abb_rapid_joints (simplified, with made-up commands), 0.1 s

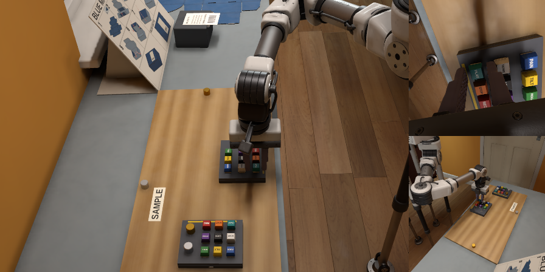R joints 61 86 -97 136 -98 88 -13, 567 47 51, 0 1 -100, 100 -1 0, 27. Torso joints 590. Base. Camera 571 855 885, 10 -73 -67, -99 -5 -9
MoveAbsJ [60.6,85.5,-96.7,136.3,-97.9,88.2,-13.4], v10, fine, tool0;
g_MoveTo 26.8;
Set_torso [589.7];
Set_base [0.0,0.0,0.0];

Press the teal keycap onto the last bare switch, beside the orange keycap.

g_MoveTo 31.7;
Set_base [0.0,-0.2,0.0];
